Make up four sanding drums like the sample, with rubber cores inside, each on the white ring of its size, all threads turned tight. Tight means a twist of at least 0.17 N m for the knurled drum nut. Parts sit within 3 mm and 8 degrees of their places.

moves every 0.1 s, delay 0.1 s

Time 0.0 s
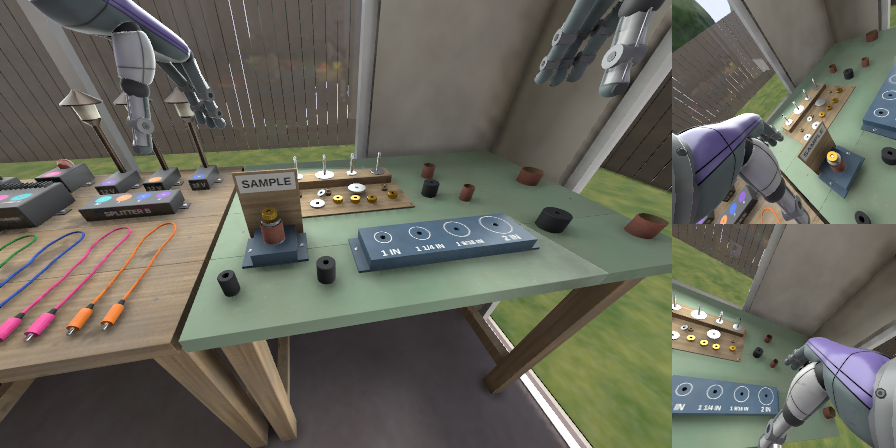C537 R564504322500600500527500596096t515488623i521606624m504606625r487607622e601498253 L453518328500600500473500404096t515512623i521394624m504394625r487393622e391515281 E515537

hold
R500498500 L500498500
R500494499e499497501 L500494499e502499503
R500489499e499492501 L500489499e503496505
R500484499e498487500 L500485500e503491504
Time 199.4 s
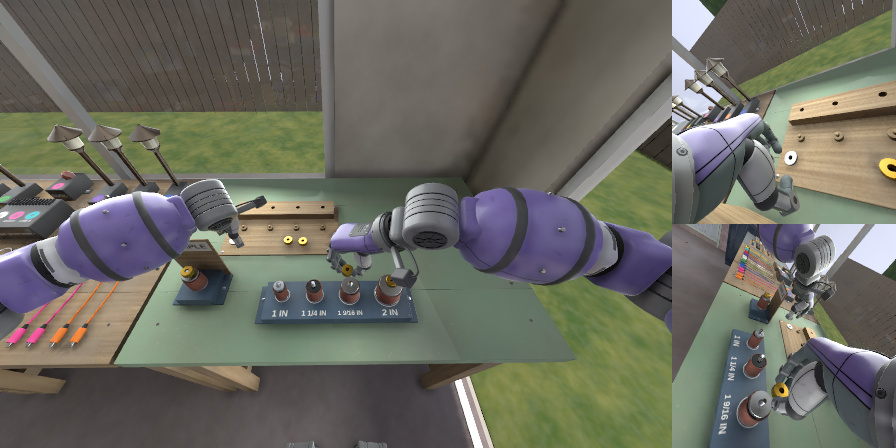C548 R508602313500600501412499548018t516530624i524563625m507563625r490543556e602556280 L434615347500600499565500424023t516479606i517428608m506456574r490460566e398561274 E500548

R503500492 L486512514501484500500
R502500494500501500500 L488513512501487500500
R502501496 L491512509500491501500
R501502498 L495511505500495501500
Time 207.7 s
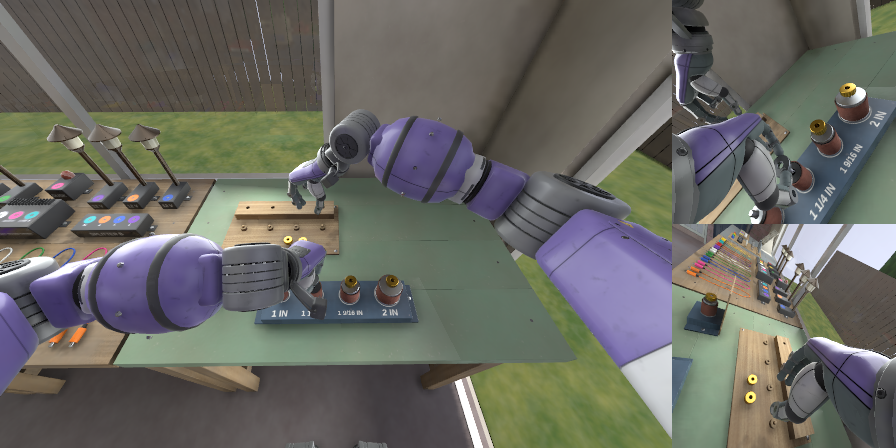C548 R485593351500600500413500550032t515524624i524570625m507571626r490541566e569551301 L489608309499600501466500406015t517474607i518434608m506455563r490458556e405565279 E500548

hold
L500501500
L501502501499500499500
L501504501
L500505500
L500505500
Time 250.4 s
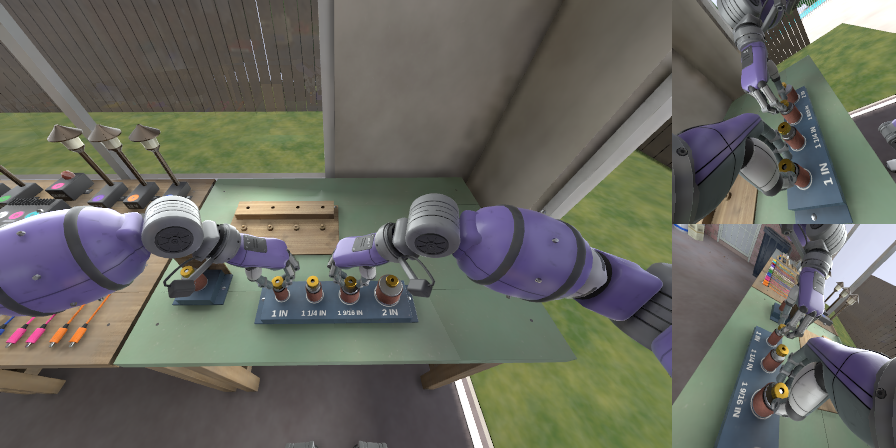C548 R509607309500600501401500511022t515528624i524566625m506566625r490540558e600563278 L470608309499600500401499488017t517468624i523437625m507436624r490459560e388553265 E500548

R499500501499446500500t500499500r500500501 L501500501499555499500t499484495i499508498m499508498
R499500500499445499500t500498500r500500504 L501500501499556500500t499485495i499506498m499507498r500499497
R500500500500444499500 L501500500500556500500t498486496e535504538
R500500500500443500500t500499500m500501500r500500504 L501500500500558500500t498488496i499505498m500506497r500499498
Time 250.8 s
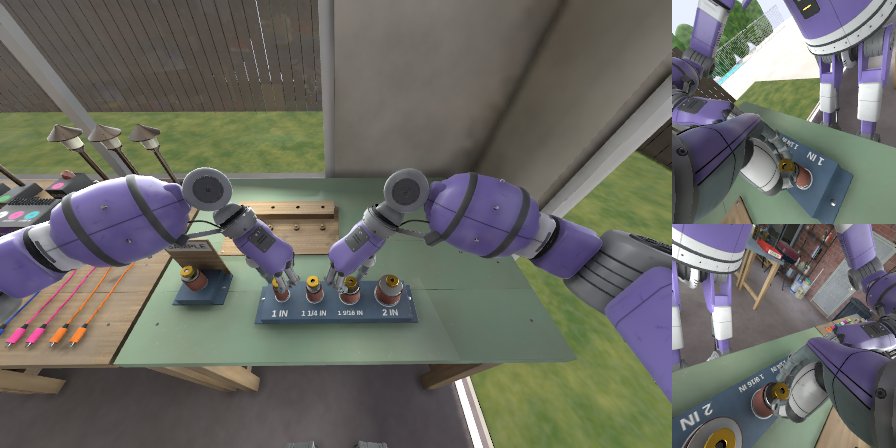C548 R509608309500600501418500443025t514527624i523567625m506567625r490540560e592562286 L470608309500600500417500556017t517468624i524438625m505436625r490458557e396556275 E500548

R500500500499444499500t501503501i500497501m500496501r500500505 L501500500500557501500t498488497m501506498r500499499
R500500499500444498500e456490524 L501500499499556501500t497489497m501505498e537494532
R500499500500465499500t500504500i500496500m500496500e474485516 L501499499499535501500t498494498i500503499m500503499e522487522
R501499500500510499500t500504499i500498499m500499499 L501499500500491501500t500499500i500500501m499501500r500501500
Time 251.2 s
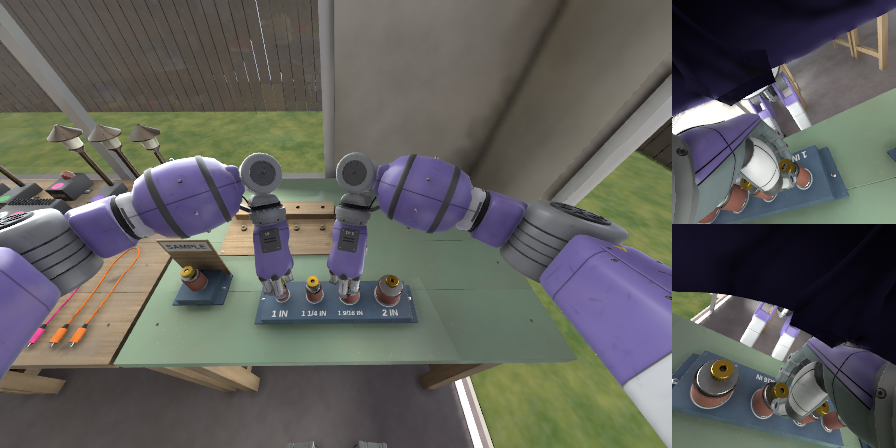C548 R509607309499600500486500401021t515529625i524565626m506564626r490540566e572557298 L470608309500600500485500599018t516469624i524438624m506436625r490457556e413554291 E500548

R501500500500542499500t501508497i499496498m500497498r500500497e533502486 L501500499500459501500t501500500i500499500m499500500
R501501499500554500500t501509497 L500500499500447500500t501501500i500498500m500499500e465499472
R501500500500556500500t502511497i499495499m500495498r500500497 L499500500500444500500t501502500m500498500
R501500499499556500500t503516495i499492498m500493497r500500497 L500500499500445499500i500499500
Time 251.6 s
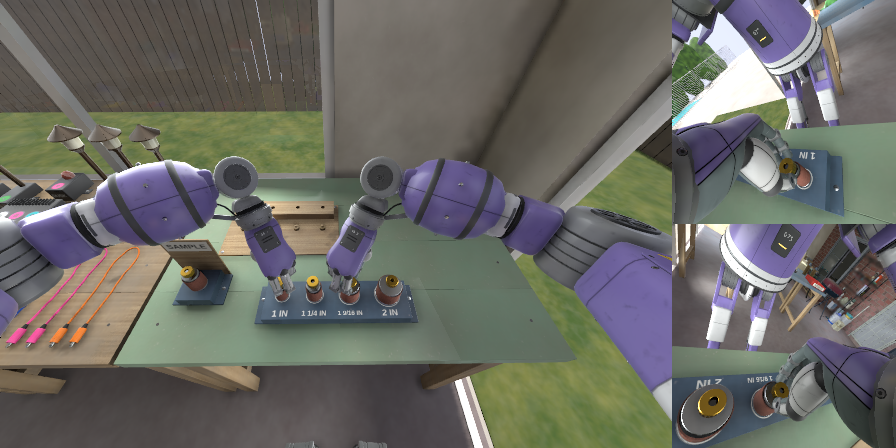C548 R509608310500600501424501435018t514531623i523564625m506563625r490540563e588559290 L470608309499600500423499564022t517471624i524435625m505435625r490458556e400554280 E500548

R500500499500556501500t504518494i499491497m500492496r500500497 L500500499500446499500
R500499499500554501500t504518495i499490497m500491497r500500497 L500500499500447499500e472490466
R500499499500552501500t504517495m500492497r500501497e522509475 L500500499500448500500
R499499499500551501500t504516495e511524474 L500500499500450500500
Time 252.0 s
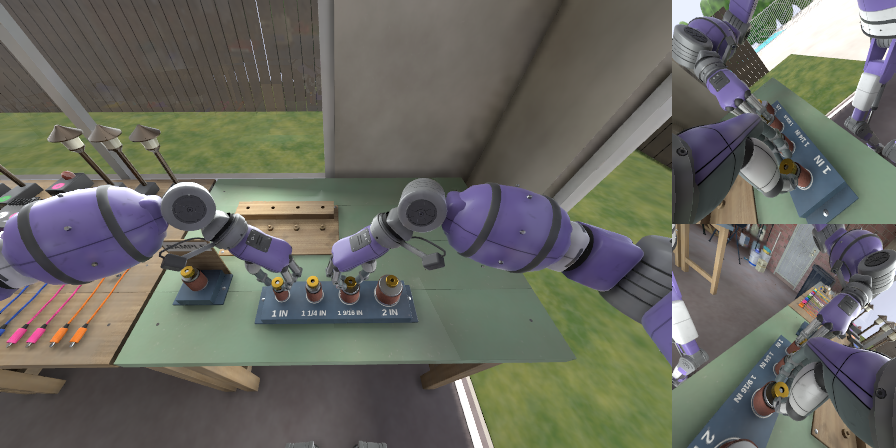C548 R509608310501600500400501509017t514531624i524564625m506562624r490540559e600561279 L470608309499600500401499490024t517472624i524435625m505434625r490458556e388550266 E500548

R500500499500549501500t504515496i498492498m499494498r500501498 L500500499500453499500t498498500i500501500m501502500r500502510e491510477
R500499499500549501500t504513496i498493498m499495498r500501498 L501500499501452499500i499500500m501501500e499527478
R499499499501550501500t504511497i499493498 L500501499500451500500t499490498i499504500m501504499r500501507e507535484
R499499500501537501500t504510497i499493498m500496498r500501499e483524495 L500499501501464500500t501481494i499508498m500508497r500499499
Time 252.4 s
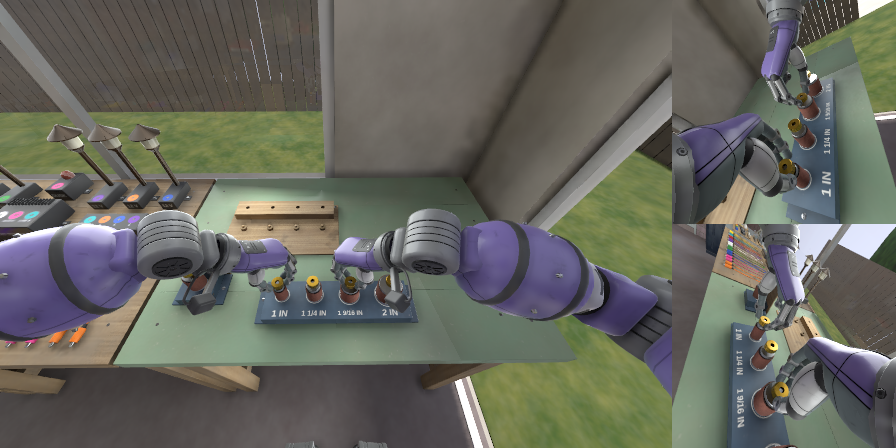C548 R510608309500600500431500572017t514531624i523564625m505562624r490542557e599571273 L470608309500600499431499428021t515471624i524435625m506435625r490460565e387559258 E500548

R499499501501518501500r500501499 L500499501501483500500t503477492i499510497m499510496r500500497
Ri499494498m500497499 Lt503480493r500500497
L500500501t503482495r500500497
R499499500500499500500t503510497 Lt503484495i498507498m500507497
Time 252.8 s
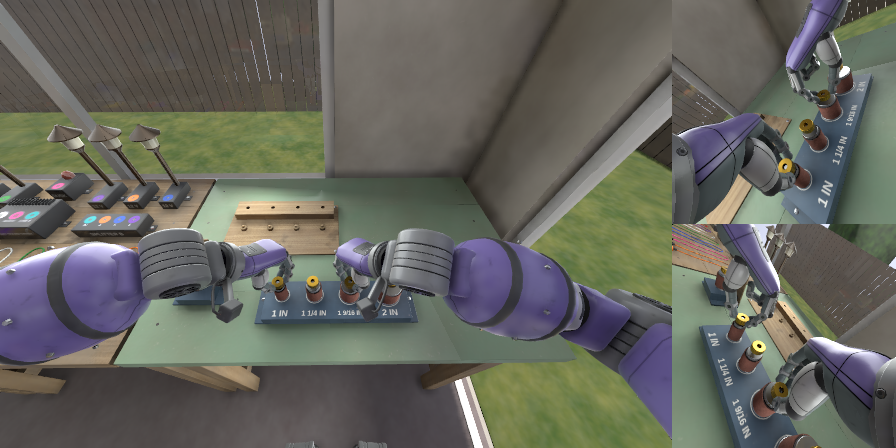C548 R509608309500600501443499582018t515530624i524564625m506562624r490543556e596575272 L470608309500600500443500418017t514469624i524437625m506437624r490460561e388562257 E500548

R499499500500485500500t501505499i499497499m500499499 L500500500499515500500t503485495i499506498m500506498r500499497
R499500500500465499500t500499500i499500500m500500499 L500500500499536500500t502487496m500505498r500499497e493478506
R500500500500454499500i500501500m500501500 L500500500500546500500t502488497i499505499e494471513
R500499500499452500500t500498500i500502500m500502500 L499500501500547500500t500489497m501504499r500499498
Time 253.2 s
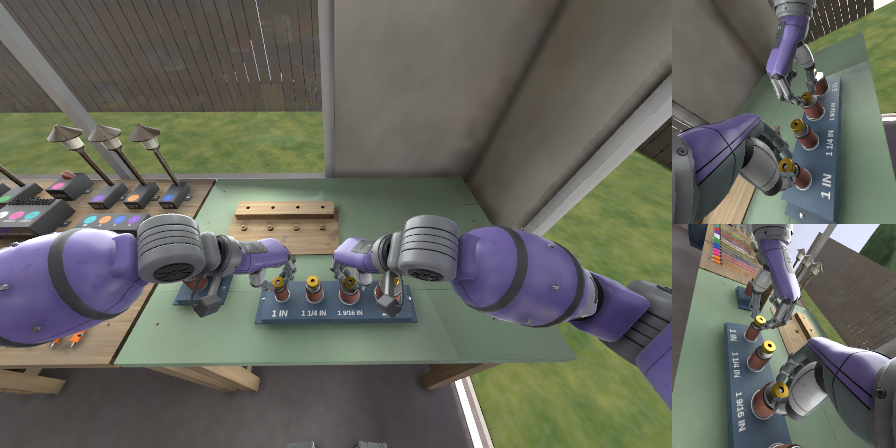C548 R509608309501600501413501550020t515529624i523565625m505563624r490543556e601568274 L471608309499600500414499450017t516469624i524437625m505437624r490459558e386554260 E500548

R500499501499453501500t500498500m500502500 L499500501500547499500r500499498
R500500501500451501500m500502500 L500500500499550499500i499506498
R500500500500447500500 L501500500499553500500t500490497i499505498r500499499
R500500500500446500500i500501500m500502501r500499504 L501500500500554500500t500491498m500503499e528506536
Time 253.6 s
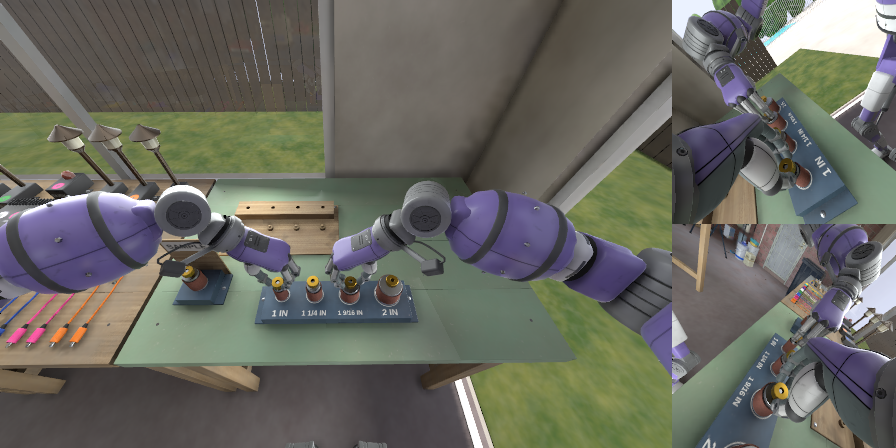C548 R509608310500600501401500489024t515527624i523567625m505565624r490543556e599562280 L470608309500600500401500510018t516469624i524436625m506436625r490458556e389553267 E500548

R500500500500444500500t500499500m501502501r500499505 L501500500500556500500
R500500499500444499500r500499505 L501500500499556500500i499505499
R500500499500445499500t500502500i500498500m501498500r500499507 L501500499499556501500t499490497
R500500499500444499500t500504500i500496500m500496500r500499506 L501500499500557501500e538497532
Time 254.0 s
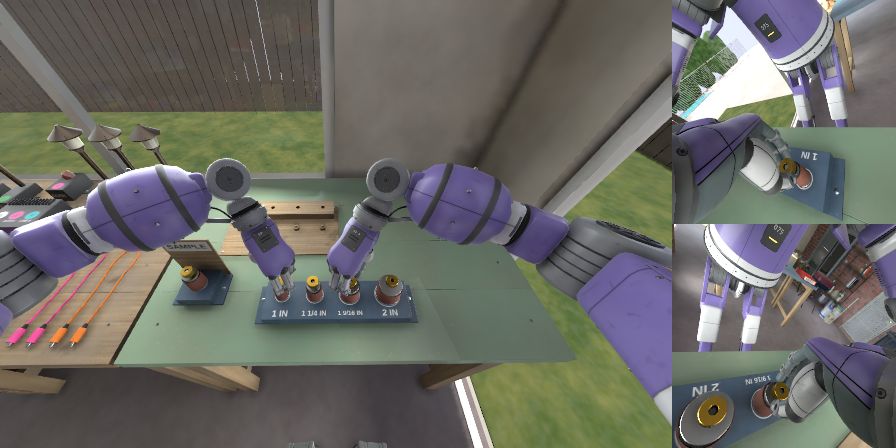C548 R509607309499600501450500414025t515527624i523567625m506566625r490541562e580560294 L470608309501600500449500586018t516470624i524436625m506437625r490457556e406556285 E500548

R500500499500452499500i500496500e463483521 L500500499500548501500t499493498i499504499e530487527
R500500500500490499500i500499500m500499500r500500501 L500499499500510501500t500498500i500501500m500501500
R501500500500531499500t501511497i499496499m500496498r500500498e525499492 L500500499500469501500t500501500i500499500m500499500e481496488
R501501499500552500500t502519493i499491497m500492496r500500497 L500500499500449501500t500501500i500499500m500499500
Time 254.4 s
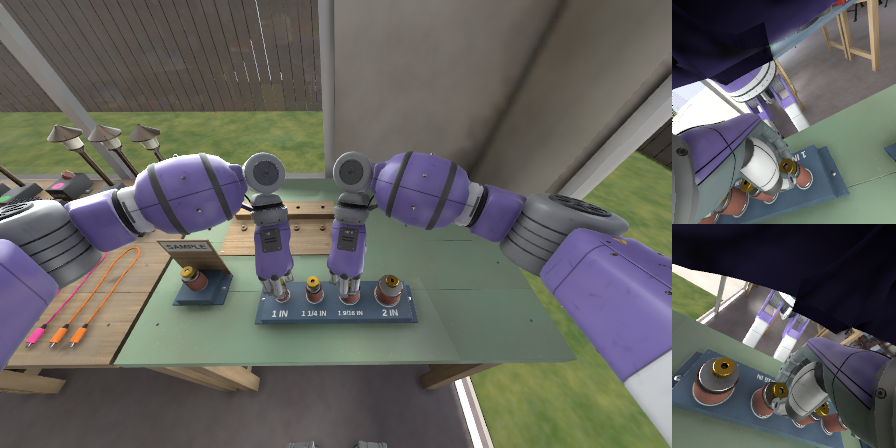C548 R509608309500600500464500407020t515530624i523565625m506564625r490541566e576557297 L471608309500600501464500593020t515471625i524436625m506436625r490457556e409553289 E500548

R501500499500555500500t502519493r500500497 L500500500499445500500t501502500i500498500m500498500
R501500499500555500500t503518494i499490497m499491497r500500497e543502473 L500500500500445500500t501502500i500497500m500497500
R500500499500556501500r500500497 L499500499500444500500t501502500m500498500
R500499499500555501500t504517495r500500497 L499500499500445500500t500502500i500499500r500501502e469490464
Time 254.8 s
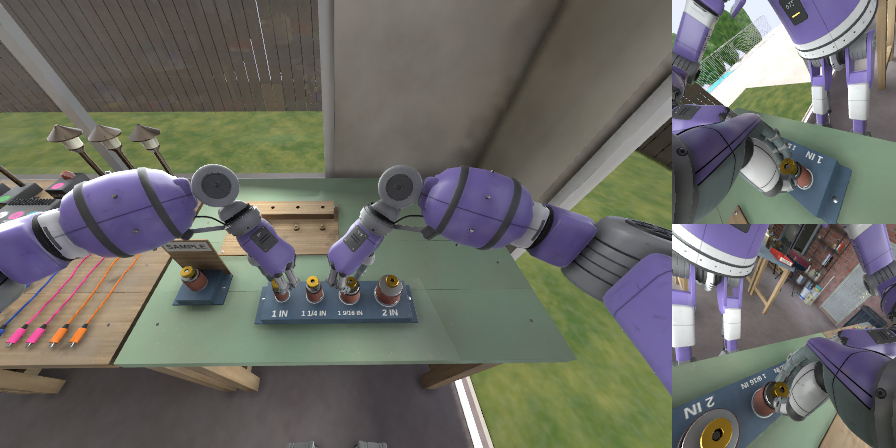C548 R509608310501600501407501462017t514531623i524564625m506562624r490541562e594558286 L471608309499600500407499537025t516473625i524433625m506433625r490457556e394552274 E500548

R500499499500554501500t504516496i498492498m500493498r500500497e527506474 L499500499500446500500m500499500r500502506
R499499499500551501500t504514496m500494498e516521473 L500500499500449499500t499501500r500503507e481497471
R499500499500548501500t504513496i498493498m500495498r500501497e505528476 L501501498500453499500r500502506e489511473
R500500499501548501500t504512497i499494498m500496498 L501500499501453500500t499497500i500502500m500502500r500500505e497524476
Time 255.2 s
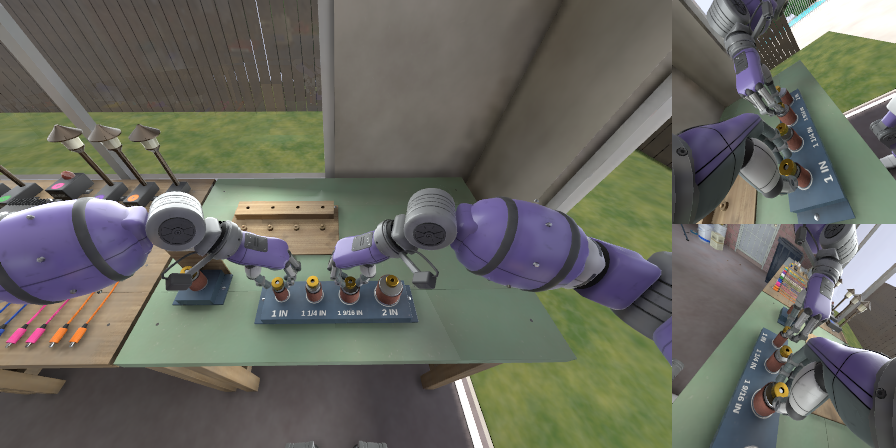C548 R509608309501600499407501536017t514531624i523564625m506562625r490541558e601565276 L470608309499600499407499463027t515474625i524433625m506432625r490460563e386552262 E500548

R499499500501551501500t503510497i499495498 L500500500501451500500t500492498i499503499m500503499r500500503e504534481
R499499500501535501500t502506498i500497499m500498499 L499500501501466500500t500496500i500504500m500503500
R499499500501498501500t500501500i500499500m500499500r500500501 L500500501500503500500t501494499i500502500m500502500
R499499500500465500500t500499500i500501500m500501500 L500500500500536500500t501487496i499506498m500506498r500499498e495476509
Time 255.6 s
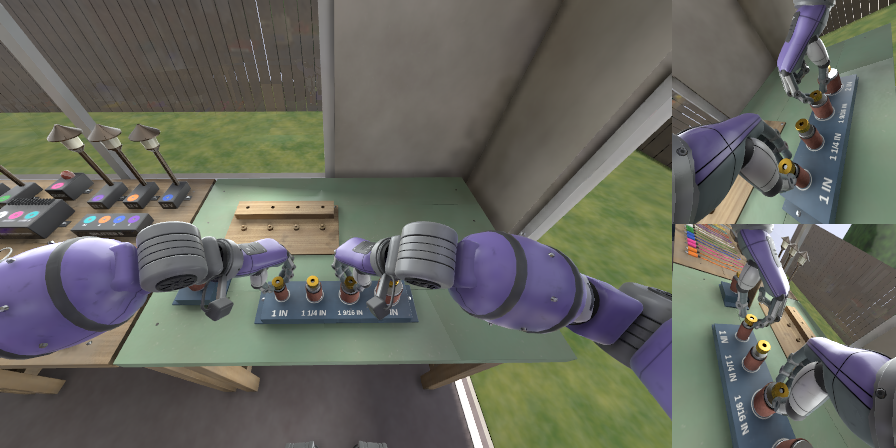C548 R509607309500600500428500569019t515530624i524564625m505563625r490542557e599571273 L471608309499600499428499430021t515471624i524436625m506435625r490460566e387559258 E500548

R500500500500453500500t500499500i500501500m500501500 L499500501500547500500t502477492i498510497m499510496r500500497
R500500501500453500500t500499500i500502500m500502500 L499500502500547500500t501481493i499508497m499509496r500500497
R500500501500452500500t500498500i500502500m500502500 L500499501500549499500t500482494i499509497m499510496r500500497e512499524
R500499500500449500500m500502500 L501499501500552499500t499483495r500500497
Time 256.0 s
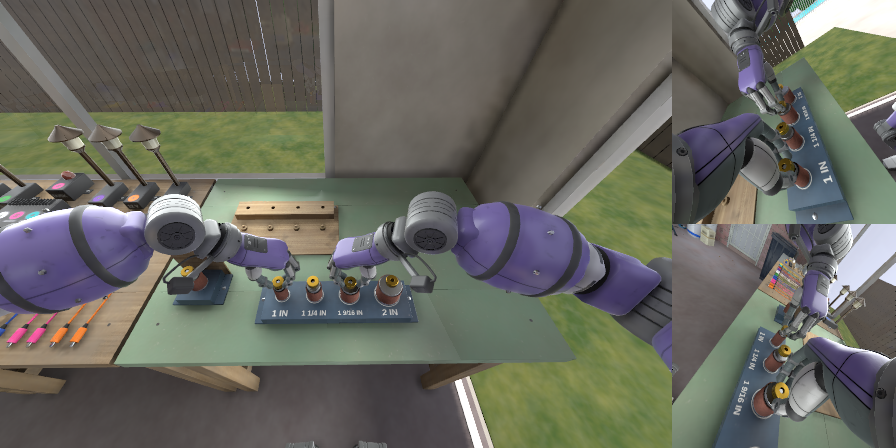C548 R509608310501600500400501507023t515528624i524566625m505565625r490542558e600562279 L470608309499600500400499492017t517468623i524437624m505435625r490460562e388554265 E500548

R500499500500446500500 L501499501500555499500t499484495i499508498m500509497
R500500500500445500500m500502500r500499503 L501499500499556500500i499507498r500499497
R500500500499444500500r500499505 L501499500499557500500t498485495m501508497
R500500499499443499500m501500500r500499508 L501499500500557500500t498487495i499505498m501507497r500499497e538500537
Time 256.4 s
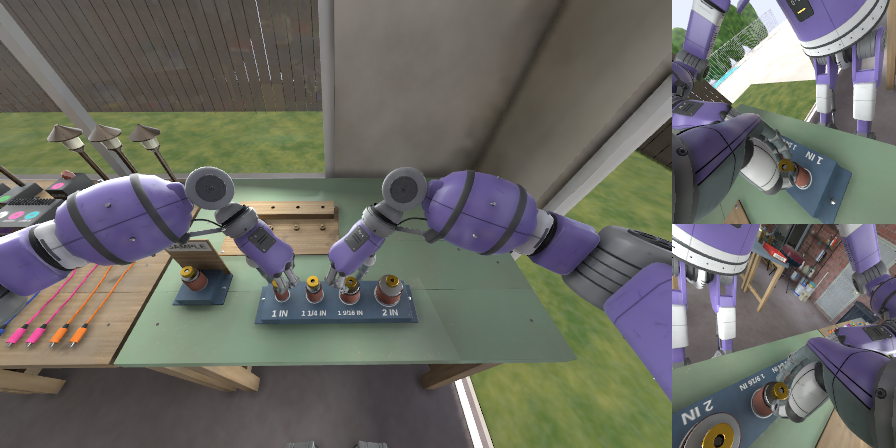C548 R509608310500600501420500440025t515527624i524567625m506567625r490541559e591561287 L470608309500600500419500559017t517468624i524438625m505436625r490459559e397557276 E500548

R500500499500444499500t500504500i500496500m501496500 L501499500500557500500t498488496i499505499r500499498
R500500499501444499500 L501499499500557500500t498489497i499504499m500506498r500499498e536491532
R500500499500473499500t500501500i500501500m500501500e479492512 L501499499499528501500t499495499i500502500m500503499r500499500e517488518
R500500500500518499500t501507498i499498499m500498499r500500499 L501499500499483501500t501500500i500500499m499500500r500501501
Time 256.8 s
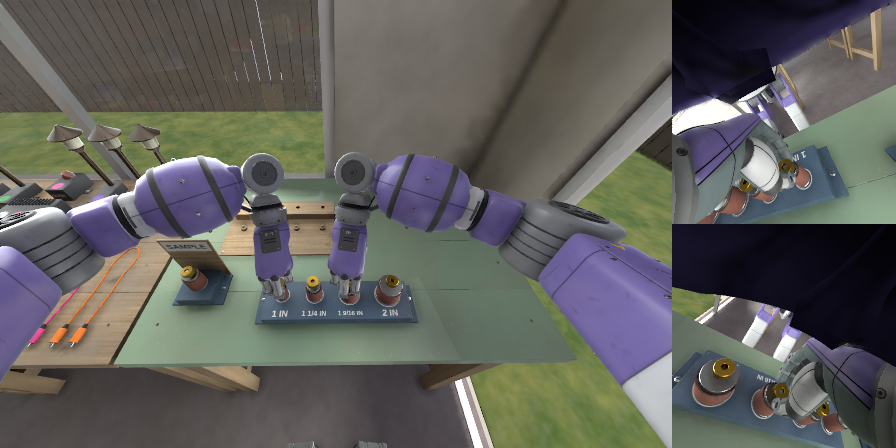C548 R509607309499600500486500401020t515529624i524564625m506564625r490540566e573558297 L470608309501600500485500599018t516469624i524438625m506435625r490458556e412555290 E500548

R500500499500546500500t502516495i499493498m499494497r500500497 L501499500500454500500t500501500i500499500m500499500
R501501499500554500500t502523492i499488497m499489496e544506477 L500500499500446500500t501501500i500498500m500499500e464499470
R501500500500556500500r500500497 L500500499500445500500t500501500i500498500m500498500
R500500500500556501500r500500497 L500500500500446499500
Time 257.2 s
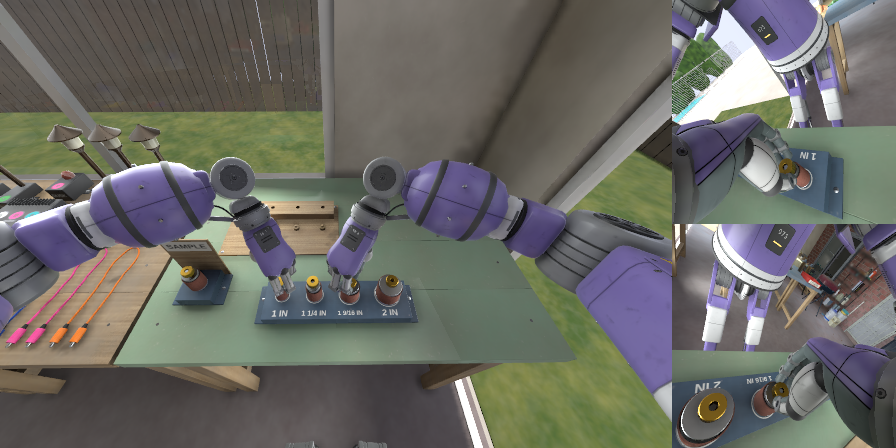C548 R509608310501600501429501430017t514532623i524564625m506563624r490540564e584559293 L470608309499600500428499569021t516471624i524435625m506434625r490459558e403554283 E500548

R500500499500555501500t503520493i498490497r500500497 L500500500500446499500t501501500i500499500m500499500
R500500499500554501500t503518494i498491497m500492497r500500497 L500500499500446500500e472489466
R499500499500551501500t503516495i498492498m500493498r500500497e519513475 L499500499500449500500
R499500499500549501500t503515496i498493498m500494498e508526475 L500500499501451500500i500501500
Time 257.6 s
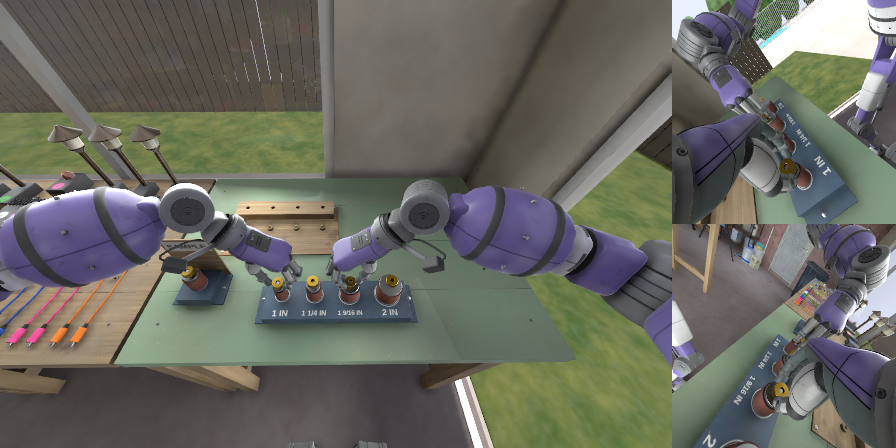C548 R509608309500600500401500513017t514531624i524563625m506563624r490540559e601562278 L470608309499600500401499486024t516472624i524434625m506432625r490459558e387550266 E500548

R500500500500548501500t503514496i499494498m500495498r500501498 L501501498500453500500t499497500i500501501m500503500r500501509e492513477
R500500500500549500500t503513496i499495498r500501498 L501499499500452499500i499499500m500502499r500501508e501530478
R499500501500546500500t502509498i499496499m500497499 L500500501500454499500t500489497i499504499m500505498r500500505e507534485
R499500501500513500500t500503500i499498500m500499500r500499500 L499500502501487500500t501481494i499509498m500509497r500499498
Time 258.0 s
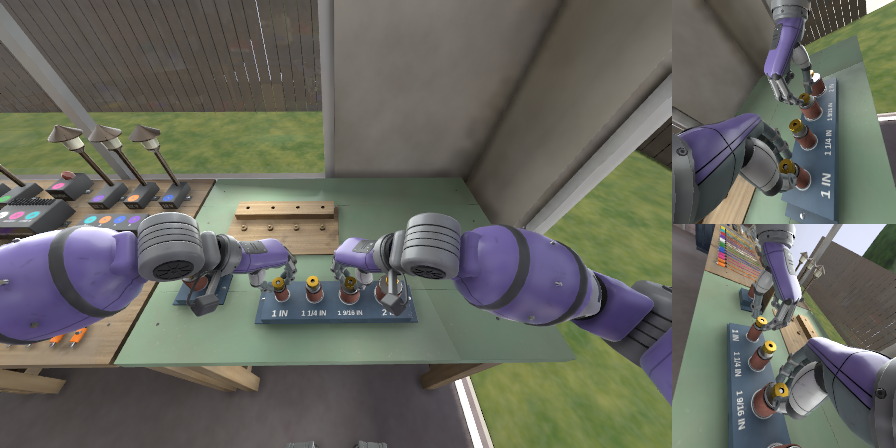C548 R509608309500600500427500568017t515531624i524564625m506563625r490541557e600570273 L471608309500600499427499432021t515470624i524434625m506434625r490460565e386556259 E500548

R500500501500474500500t499500500i500500501m500501500r500499501 L500501500500526500500t502477492i499511497m500511496r500500497e496484507
R500501501500455499500t500499500i500501500m500501500 L500501501500545501500t503479493r500500497e496472516
R501501501500452499500i500502500m500502500r500500501e504481511 L499500502500547500500t502481493r500500497
R501500501500452500500t500499500i500503500m500502500 L500500501499548499500t501483494i498508497m499508497
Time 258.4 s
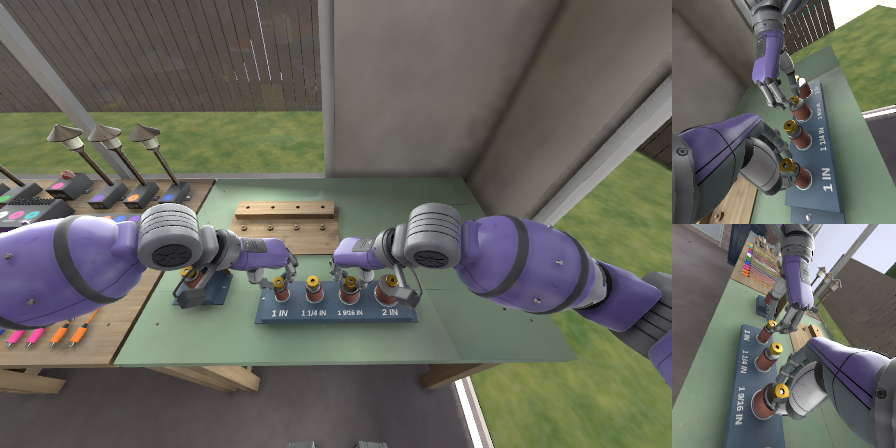C548 R509608309500600501408500540021t515528625i523565626m506564625r490540558e601567274 L470608309499600500408499460017t516468624i524437625m507436624r490460562e386554260 E500548

R500500500499448500500i500502500m500502500 L500500500499552499500t500484495i498507498m499507498r500499497
R500500501499445499500 L501500500500555500500t500485495i499506498m500506498r500499497
R499500500499443500500t500498500r500500502 L501500500500557500500t500486495
R499500500500443500500m500501500r500500504 L501500500499557500500t499487496m500505498r500499498
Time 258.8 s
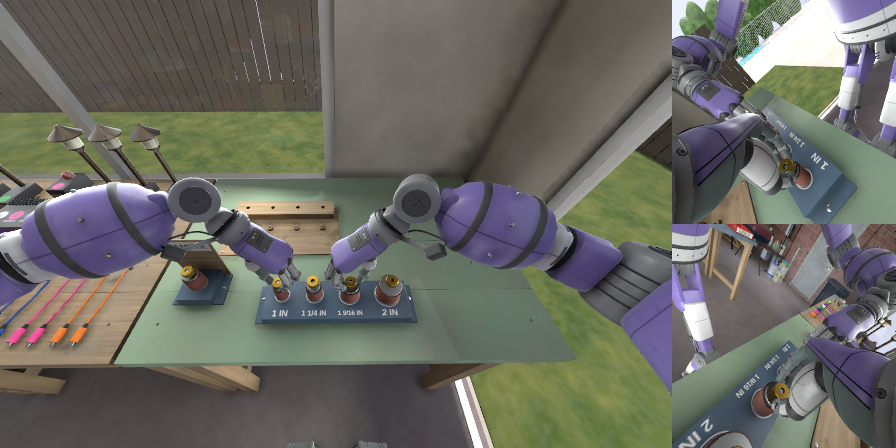C548 R509608310500600501407501464024t515528624i523567626m506567625r490540558e595563282 L470608309500600501406500535017t517468624i524436625m506437625r490458558e392554271 E500548

R500500499500443500500r500500505 L501500499499558501500e538501539
R500499499500443499500t501504500i500496500m501496500r500500506 L501500499499557501500r500499499
R500499500500443498500t501506499i500497500m500498500r500500504e455487525 L501500499500557501500e538495532
R500500500500462498500t500501500i500499500m501500500e471482518 L500499499500539501500t499492498i499503499m500503499e525489522
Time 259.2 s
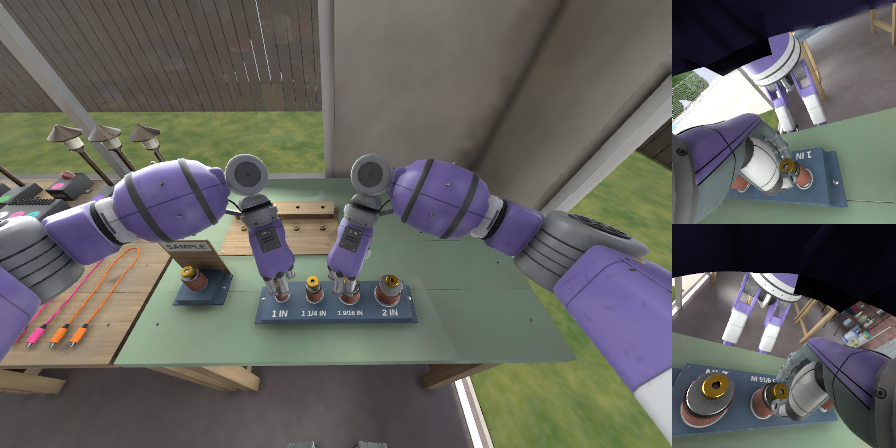C548 R509608309499600501474500403021t515529624i523565626m506565625r490540565e574560296 L470608309501600501473500596017t516468624i524436625m506437624r490457556e411555289 E500548

R501500500500503499500t500502499i500498499m500499500 L500499499499497501500t500499500i500501500m500501500
R501500499500540500500t500508498i500495499m500496499r500500499e532502487 L500500499499460501500t500501500i500499500m500499500e475498483
R501500499500554500500t501514496i499492498m499493498r500500497 L500500499500447501500t500501500i500499500m500499500
R500500500500556500500t502518495i499491498m499492497 L500500500500445500500t500501500i500497500m500498500
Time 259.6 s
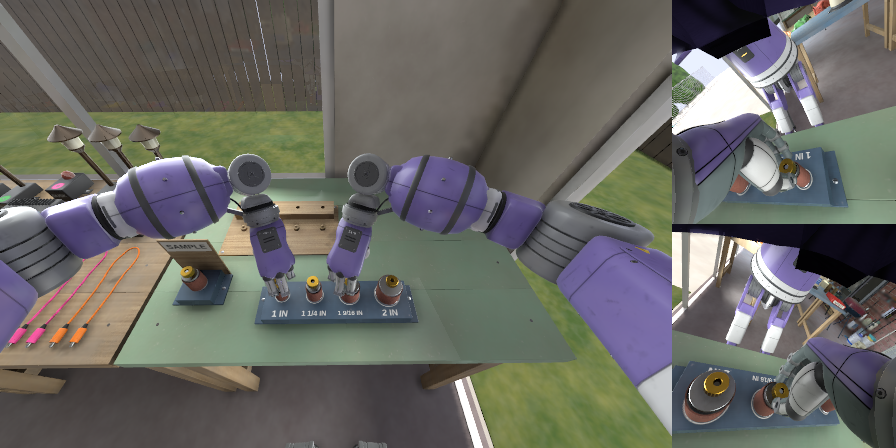C548 R509608309500600501450501413019t514530624i524564625m506564625r490540565e578558296 L470608309500600500449500586021t516471624i524435625m506436625r490457556e408553288 E500548

R500500500500556500500t503518494r500500497 L499500499500444500500i500498500m500498500
R500499500500556501500r500500497e539499473 L500500499500445500500e466492464
R500499500500553501500t502515496 L500500499500447499500t501500499i500501500
R500500499500551501500t502512497i498493498m501495498r500500497e521510475 L500500500500448499500
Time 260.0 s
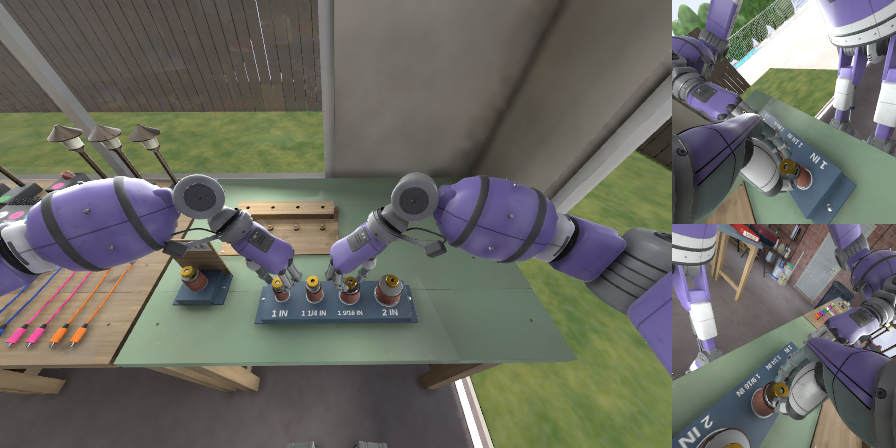C548 R509608309501600501401501489017t515531624i524564626m505563625r490540561e599559282 L470608309499600500401499511024t516472624i524433625m506434625r490457556e390551270 E500548

R499500499500549501500t502511497e510525473 L500500499500451500500e484501472
R500500500500549501500t502510497i499495498m500496499r500501497 L501500499500452500500t499502501i500500501r500502508e491514474
R500500500500548501500t502509498m500497499e494526486 L501500499501453500500i500499500m500499500r500503510e499527477
R499500501500549501500t502508498i499496499m500497499r500501498 L500500500501451500500t500494499i499502499m500503499r500502507e506535483
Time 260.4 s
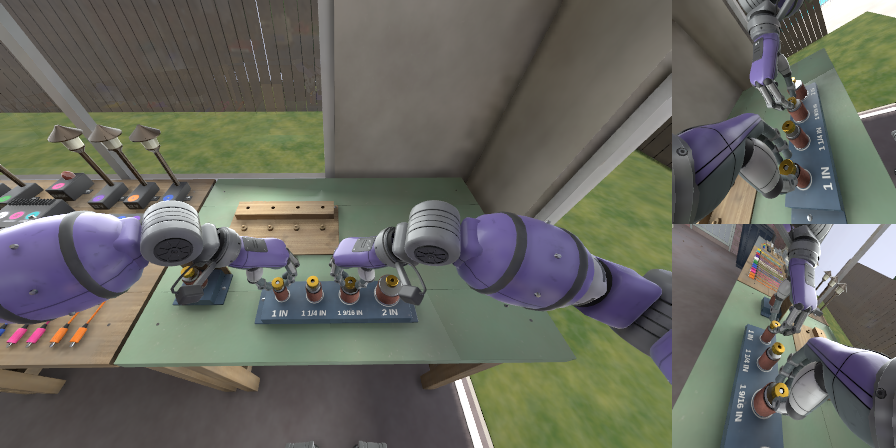C548 R509608309500600500414500550018t515531624i524564625m506564625r490541558e601566275 L470608309499600499414499449025t516473624i524434625m506434625r490459560e386553261 E500548

R499499501500537501500t502507498r500501499 L499500501501463500500t501483495i499508498m500508498r500499500
R500499501500519500500t502508498 L500499502501481500500t502475491i498512497m500512496r500500497
Rr499501499 Lt500501501i500497501m500499501r500500502
Rm500498499 Lt500492498i500501499m500502499r500500501
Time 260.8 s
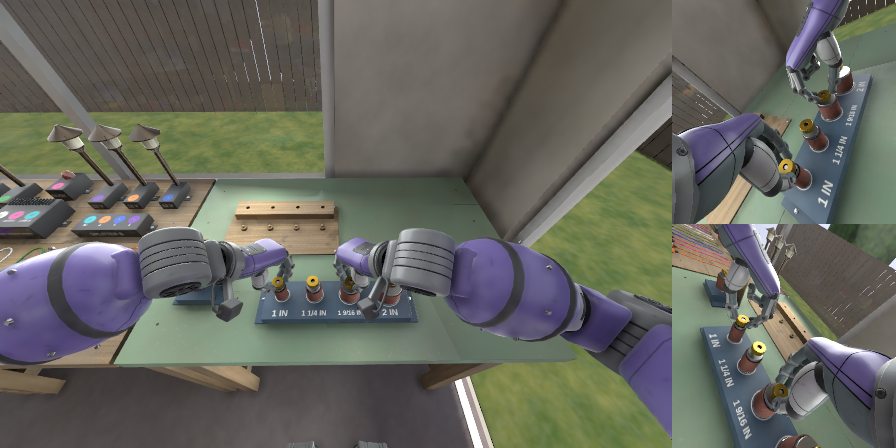C548 R509607309499600500443499582019t515530624i524563625m506563625r490542556e596575272 L470608309500600500443500418018t515469624i523437625m506437624r490460563e388563257 E500548

Rt501508498 L500500500t501483494i499505498m500506497r500499499
R500500501500499500500t501504499i500498499m500499499 L500501500500502500500t502478492i499508497m500508496r500500497
R500501500500497500500t500499500i500501500m500500501r501500501 L500501500500504500500t502479493i499508498m500509497r500500497
R500501500500483499500m500501500 L500502500500517500500i499509498r500500497
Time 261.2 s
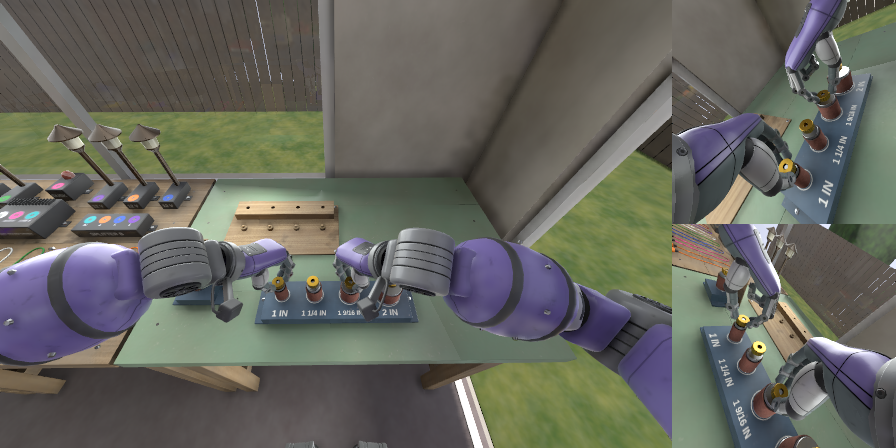C548 R509608309499600501441499581020t515529624i524564625m506564625r489543556e596575272 L470608309500600500441500419017t515468623i523437624m506436624r490459562e388562257 E500548

R500502500500463499500t500499500i500502500m500502500 L500502500499536500500e493479506
R500501501500453499500t500498500i500503500m500503500 L500502500499547500500r500499497e495472515
R501500501500452500500t500497500i500503500m500503500 L500501501500548500500t501482494i499508498
R501500501499453500500 L499501501500547500500t501483495i499507498m500508498r500499497
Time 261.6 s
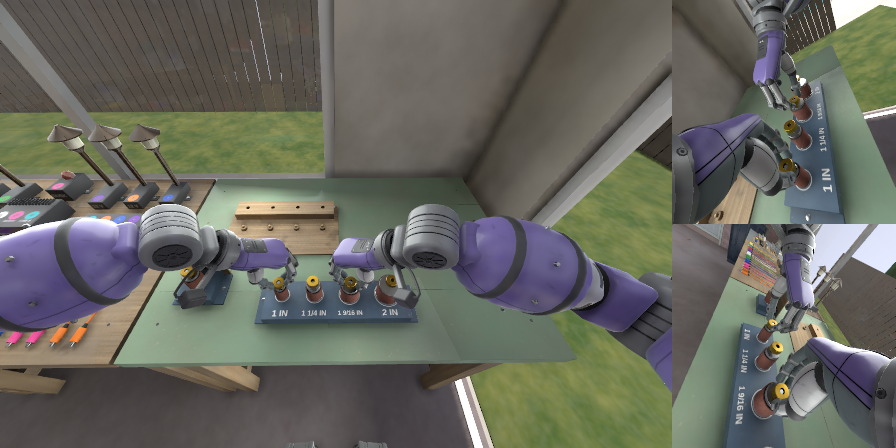C548 R509608309501600501405500531025t515527624i524567625m506567625r490543557e601565275 L470608309499600500405499468017t516468623i524436625m506437624r490458558e386554262 E500548

R500500500499450500500t500499500r500499502 L500502500499550500500t500484495m500507497
R500499500499446500500r500499505 L500501500499555500500t500485495r500499498
R500500501499445500500r500498506 L501501500499556500500t500486496i499506499m499506498e529506537
R500500500500444500500r500499505 L501501500499556500500t500487496i499505498m499505498
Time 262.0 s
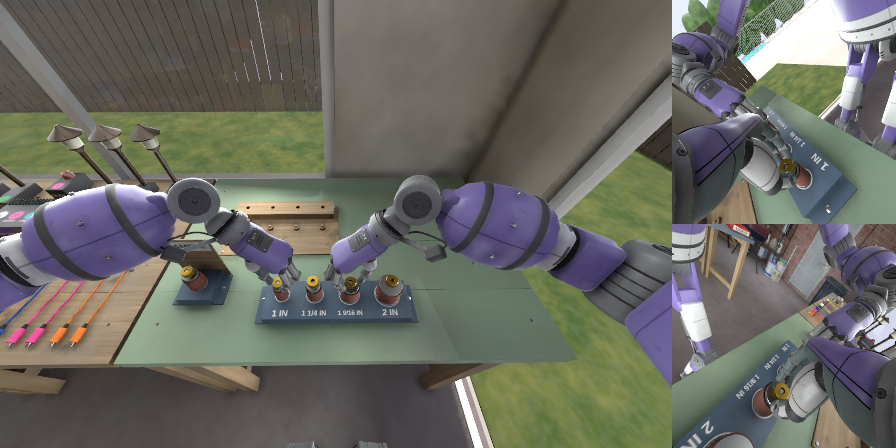C548 R510608309500600501406501466027t515525624i524568625m506568625r490542560e596562282 L470608309499600501406499534017t517468624i524437625m506437624r490457556e392556270 E500548

R499500500500444500500r500499504 L500501500499556500500
R500500500500444499500t500504500i500497500m500497500r500499503 L500501499500557500500t499488496i499505498
R500500500500445499500t500505500i500495500m500495500 L501501499500556500500e537496531
R500500499500455499500t500502500i500499500m500499500r500500501e466483520 L501500499499546501500t499490497i499504499m500503499e529487526
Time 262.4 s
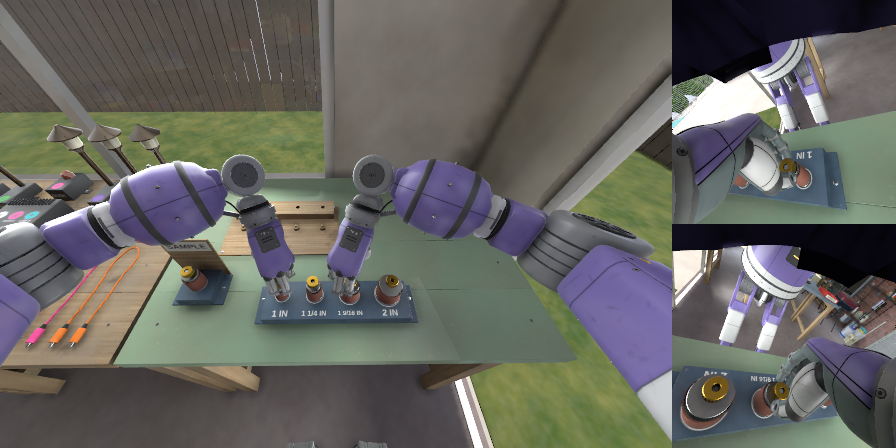C548 R509608309499600500471500404022t515528624i524565625m506565625r490540565e575560296 L470608309501600501471500596017t517469624i524436624m505437624r490457556e411556288 E500548

R500500500500496499500t501508498i499496499m500497499r500501499 L500500499499505501500t500497499i500501500m500501500
R501500500500535499500t501515496i499493498m500494498r500500497e528500490 L500501499500465501500t499500500i500499500m500499500e478497485
R501500499500552500500t502518494i499491497m499492497 L500501499500448500500t500501500i500499500m500498500
R500500499500557500500r500500497 L500500499500444500500t500501500i500498500m500498500
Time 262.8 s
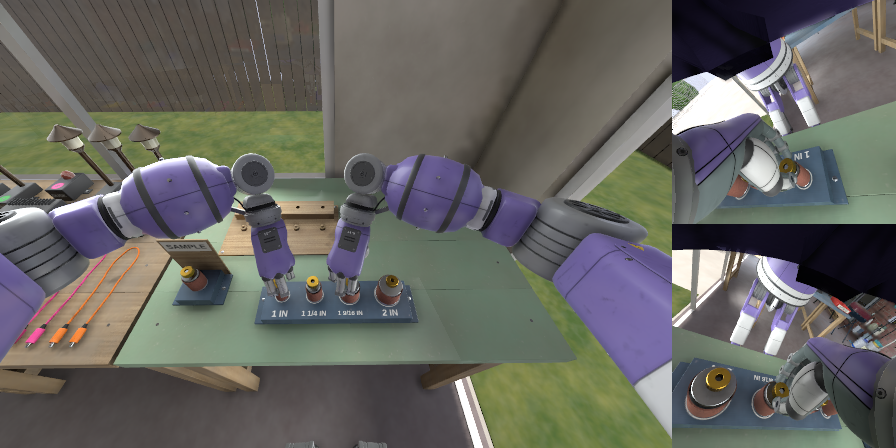C548 R509608309500600500454500411018t514531624i524563625m507564625r490540564e576557297 L470608309500600500453499589020t517470624i524435625m505436624r490457556e409554288 E500548

R500500499500557500500i499492498m499492497r500500497e544503472 L500500499500444500500
R500500500500556501500t503515496i499493498m500493498r500500497 L500500500500444500500
R500500500500554501500t502514496m500494498r500500497 L500500500500445499500i500501500e470490465
R500499499500554501500t502513496r500501497e526506474 L500500499500446499500
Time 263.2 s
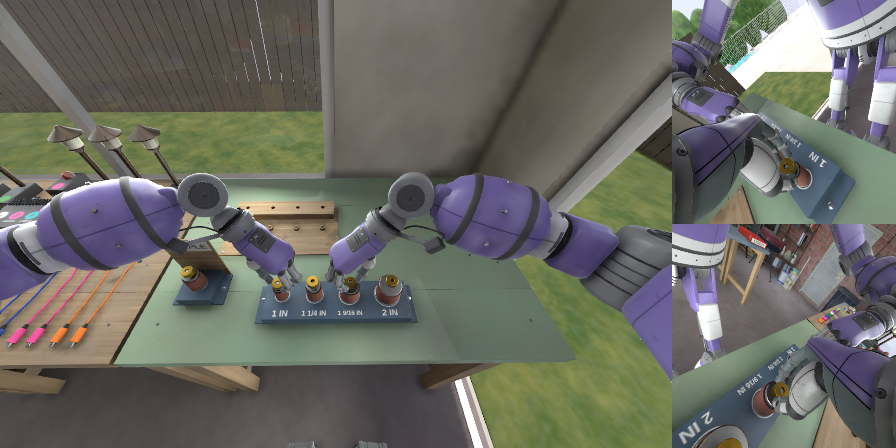C548 R509608310501600500403501475017t515531624i524563625m506563625r490540560e594559286 L470608309499600500403499524023t517471624i524434625m505434624r490457556e394554274 E500548

R499500499500549501500t502512496i498494498m500495498e513522474 L500499499500451499500
R499500500500547501500t502511497m500496498r500501498e503528477 L500500499500453500500e489505476
R500500500500548500500t503511497i499496499 L501500499501453500500e497522478
R500500500500550500500i499495499r499501499 L501500499501451500500e505536481
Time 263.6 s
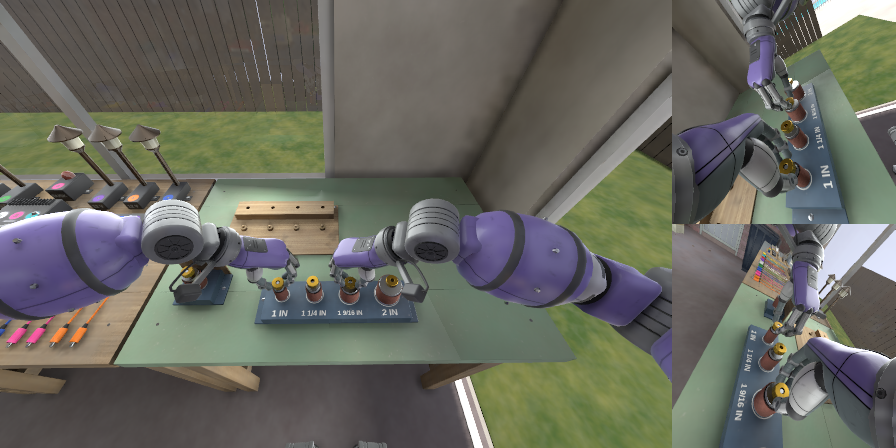C548 R509608309500600500416500554017t514531624i523563625m506563625r490541557e601568274 L470608309499600500416499445022t517471624i524435625m505434624r490457556e386554260 E500548

R500499501501531500500t502506498i500497499m500497499r500501500 L500499501501459499500
R500500501500490500500t501500500i500499500m500499500r500500501 L499499502501478499500
R500500501500458499500t501499500i500501500m500501500 L500500501500493500500
R500500501500447499500t501499500i500502500
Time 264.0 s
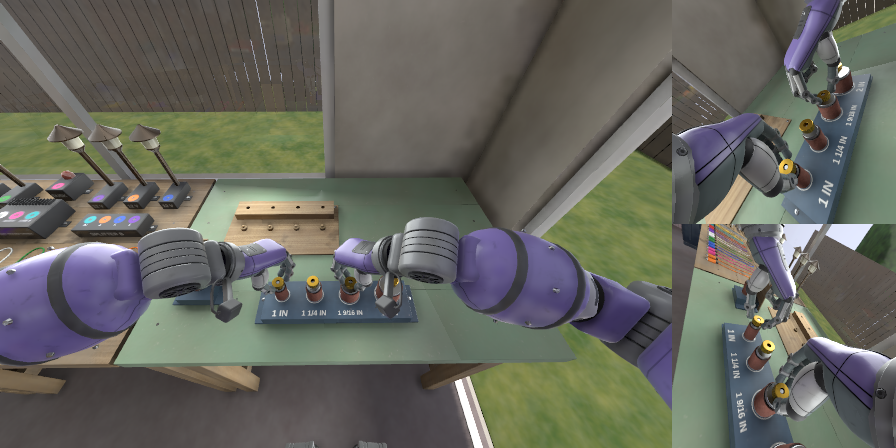C548 R509608309500600500414500551020t514529624i524564625m506564625r490542557e601567274 L470608309500600500443500418022t517471624i524435625m505434624r490457556e388562257 E500548

R500500500500447500500t500498500i500502500m500503500 L500501500
R500500500499447500500i500502500
R500500501499446500500
R500500500499445500500t500499500m500501500r500499503
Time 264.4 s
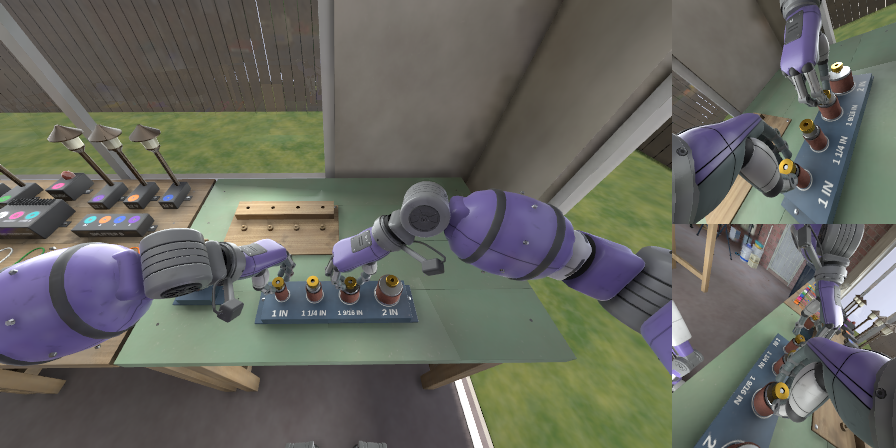C548 R509608309500600501401500485024t514527624i524566625m506566625r490542558e599562280 L470608309500600500443500418022t517471624i524435625m505434624r490457556e388562257 E500548

R500500500499444500500i500501500r500499505
R499500500500444499500t501499500m500501500r500499506
R499500499500445499500i500501500r500499505
R500499499500445499500r500500503
